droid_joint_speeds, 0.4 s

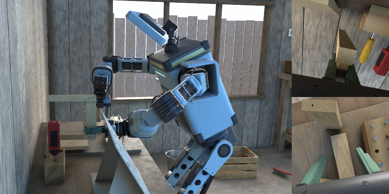R joints 117 30 -102 107 -97 98 -12, 459 -176 886, 0 -35 -94, -100 1 -1, 69. L joints 106 54 -123 124 -39 -77 -60, 551 232 934, 100 -9 1, 9 100 0, 15. Torso joints 413. Base. Camera 658 1753 1405, -23 -95 -21, -97 23 2

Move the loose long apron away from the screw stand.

[-0.17, -0.03, -0.10, -0.08, -0.18, -0.13, 0.01, 0.37, 0.00, 0.00, 0.00, 0.00, 0.00, 0.00, 0.00, 1.00, 0.000, 0.000, 0.000, 0.000]
